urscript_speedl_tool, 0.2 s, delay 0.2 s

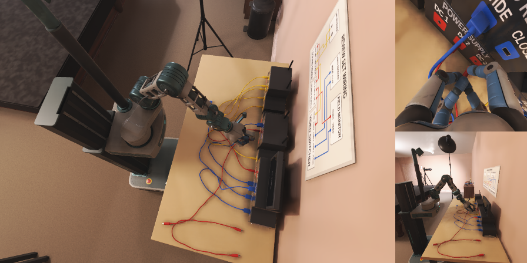R 164 1037 369, 63 76 -12, -20 0 -98, 1, tips 0 -9 158, 32 0 158, 0 10 157, 8 0 143. Base. Camera 1064, -9 92 38, 100 10 0

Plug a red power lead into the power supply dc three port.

speedl(in_tool([0.026, 0.001, 0.012, 0.01, -0.08, 0.01]), a=5)
rq_move(255)
set_thumb([0.000, 0.000, 0.000])
set_index([0.000, 0.000, 0.000])
set_middle([0.000, 0.000, 0.000])
set_ring([0.000, 0.000, 0.000])
set_base([0.000, 0.000, 0.00])
